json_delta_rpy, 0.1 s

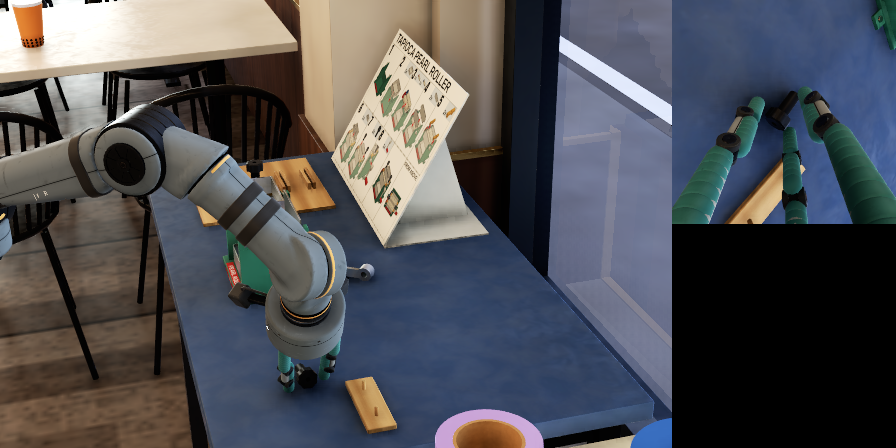R 564 -220 28, 6 55 -83, -15 83 54, 45. Base. Camera 317 -1519 880, 21 88 -43, 97 -24 -4

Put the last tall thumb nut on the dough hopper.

{"arm": {"position": {"x": 0.4, "y": 0.0, "z": -0.1}, "grip": 0.22}}
